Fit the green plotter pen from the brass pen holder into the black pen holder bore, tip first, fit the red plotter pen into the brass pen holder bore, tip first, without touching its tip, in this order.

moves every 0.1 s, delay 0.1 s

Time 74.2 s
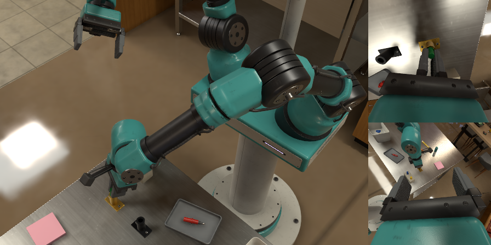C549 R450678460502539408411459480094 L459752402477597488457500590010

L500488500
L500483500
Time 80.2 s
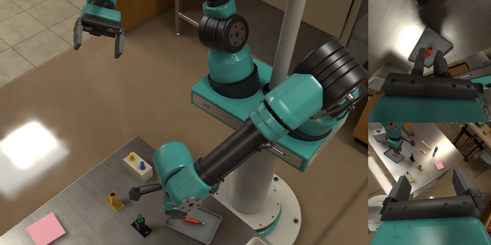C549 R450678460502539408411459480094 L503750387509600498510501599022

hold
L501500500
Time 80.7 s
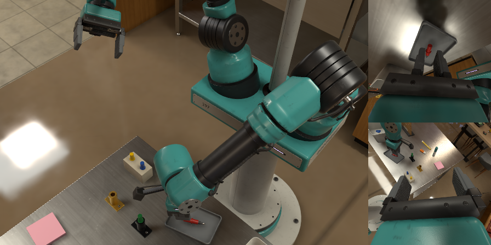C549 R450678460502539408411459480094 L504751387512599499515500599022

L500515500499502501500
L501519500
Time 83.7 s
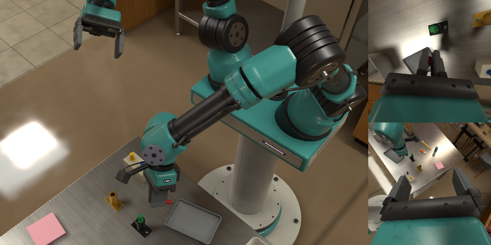C549 R450678460502539408411459480094 L485742389491589456457536582010

L484492503489487509500
L484493503489487509500
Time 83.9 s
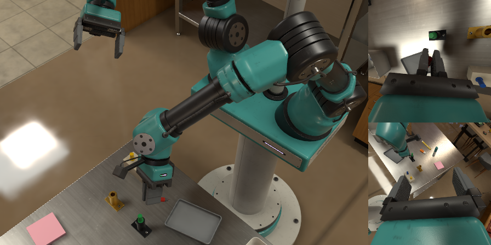C549 R450678460502539408411459480094 L482741390490585448446540575010

L484493503490486508500
L484494502490486508500
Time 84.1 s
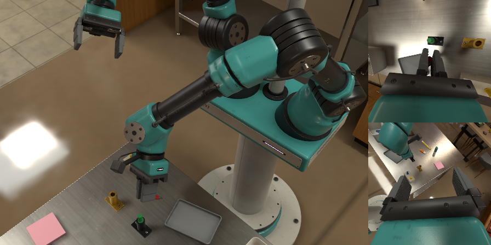C549 R450678460502539408411459480094 L478739390491580440436541565010

L484495502490487508500
L484495502489487508500
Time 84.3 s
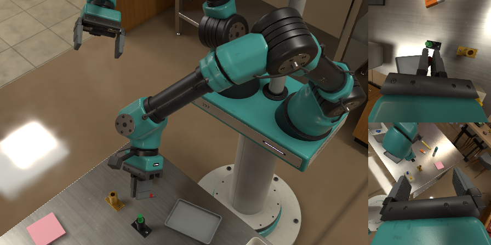C549 R450678460502539408411459480094 L474738390492574434428542555010

L485496503489486508500
L485497503490486508500
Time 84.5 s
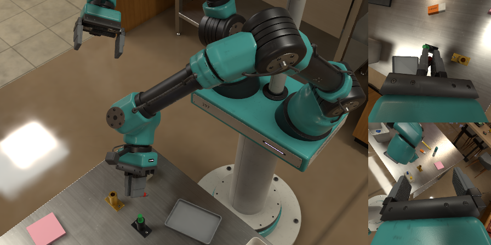C549 R450678460502539408411459480094 L471737391495568427420541544010

L485497503490487509500
L486497503489487508500
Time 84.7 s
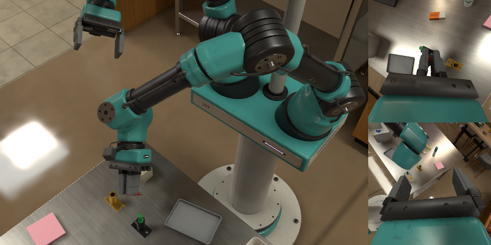C549 R450678460502539408411459480094 L468736391499562422414538532010

L485497503489487508500
L485498503490486508500
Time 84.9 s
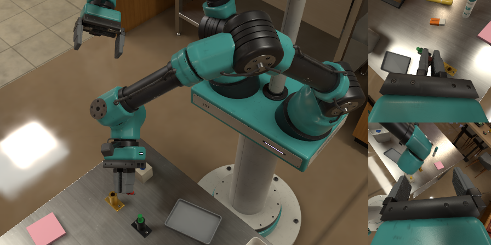C549 R450678460502539408411459480094 L465736392503556417409535520010

L485499503490486509500
L486499504489487508500
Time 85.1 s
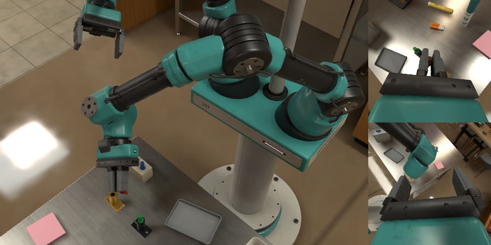C549 R450678460502539408411459480094 L461735393509550414405530508010

L486499503489487508500
L486500503490487508500
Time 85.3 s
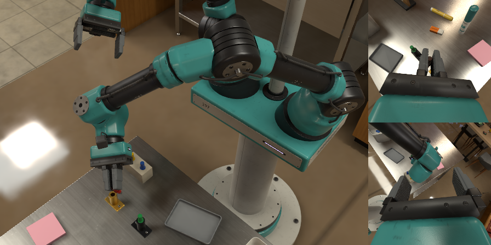C549 R450678460502539408411459480094 L458735393515543411403524496010

L486500504490487509500
L486500504489487509500
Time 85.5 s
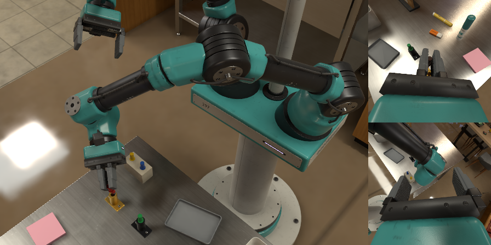C549 R450678460502539408411459480094 L455735394521538410403517484010

L486500504489487508500
L487501503490487507500
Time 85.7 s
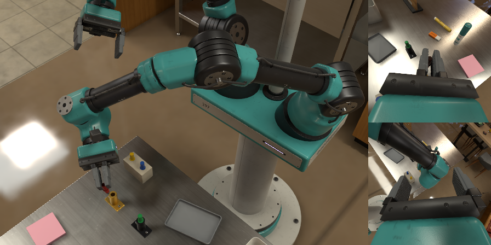C549 R450678460502539408411459480094 L452735395528532409404510474010

L491502503492489507500
L495503502494493505500
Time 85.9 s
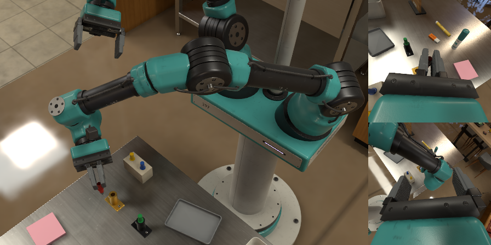C549 R450678460502539408411459480094 L450735396535528410406502465010

L498501501497497502500
hold
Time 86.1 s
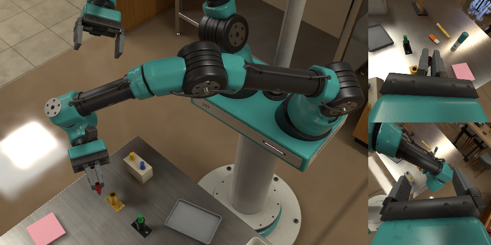C549 R450678460502539408411459480094 L450736396537526411407500462010

hold
hold
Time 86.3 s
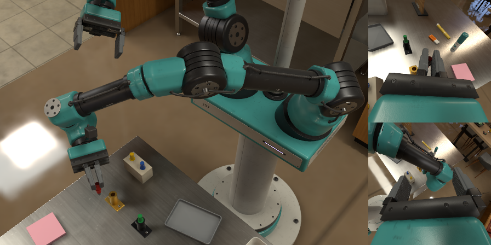C549 R450678460502539408411459480094 L450736396537526411407500462010

L506500502
L512501504
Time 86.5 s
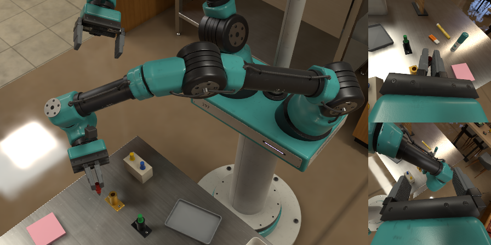C549 R450678460502539408411459480094 L451736396536526411407500462010

L515502505
L515504506
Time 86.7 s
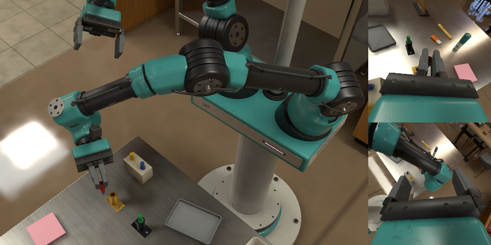C549 R450678460502539408411459480094 L454736398536526410407500462010

L511504505
L507506503
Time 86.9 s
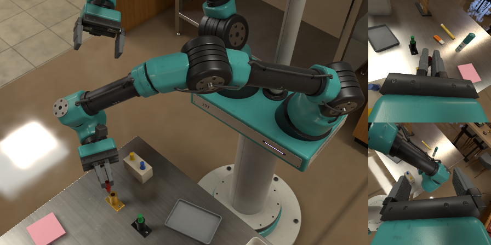C549 R450678460502539408411459480094 L457737399536526410407500462010

L503509501
L501511500
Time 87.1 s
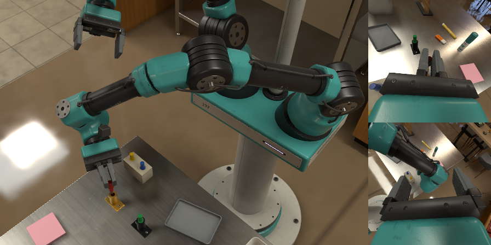C549 R450678460502539408411459480094 L457739399536526410407500462010

L500512500
L500512500
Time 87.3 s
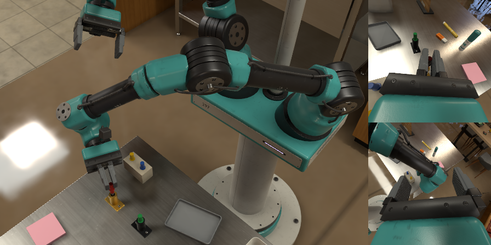C549 R450678460502539408411459480094 L457742399536526411407500462010

L500511500
L500510500
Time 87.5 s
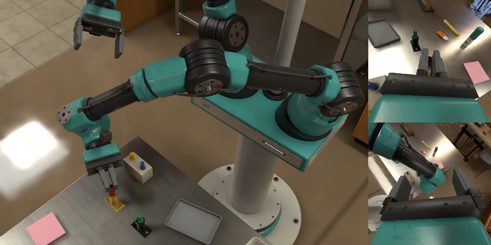C549 R450678460502539408411459480094 L457744399536525410407500462010

L500509500
L500507500
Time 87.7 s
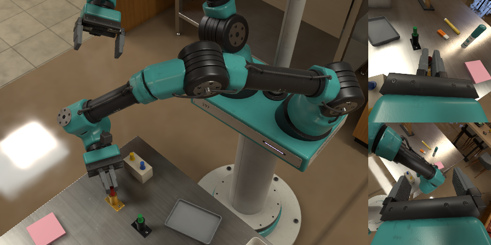C549 R450678460502539408411459480094 L457746399536526410407500462010

L500506499
L500505499
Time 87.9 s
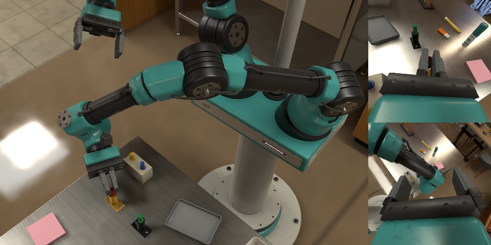C549 R450678460502539408411459480094 L457747399537526411407500462010

hold
L500503500501500500500
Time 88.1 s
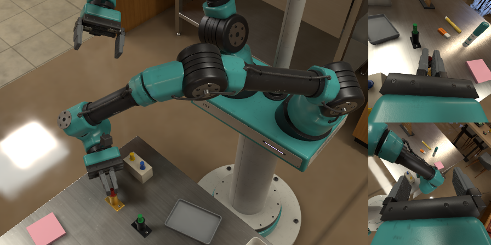C549 R450678460502539408411459480094 L457747399537526411407500462010

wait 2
L500503499501500500514
hold
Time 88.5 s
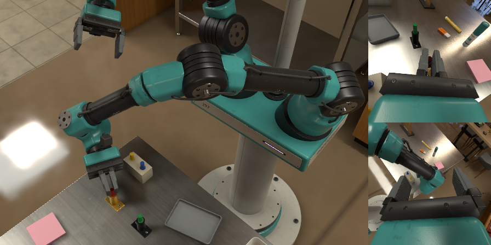C549 R450678460502539408411459480094 L457747399537526411407500462010

hold
L501501500
